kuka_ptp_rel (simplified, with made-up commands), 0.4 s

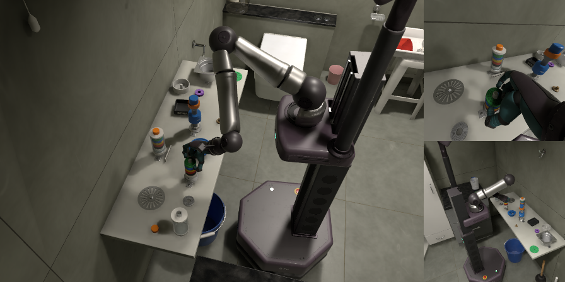R joints 16 69 57 125 51 -80 -2, 473 161 928, 36 31 -88, 66 -75 0, 34, tips 15 14 109, 15 80 111, 6 44 64, -10 42 58, -22 41 52. Torso joints 783. Base. Camera 285 961 2070, 8 -63 -77, -99 -12 0

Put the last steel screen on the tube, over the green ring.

PTP_REL {A1 0.83, A2 -1.53, A3 1.47, A4 0.98, A5 1.73, A6 0.09, A7 -0.79}
GRIP(34.0)
SET_middle({middle_x 0.0, middle_y -0.1, middle_z 7.1})
SET_ring({ring_x 0.1, ring_y -3.2, ring_z 4.0})
SET_little({little_x -0.7, little_y -0.8, little_z 4.1})
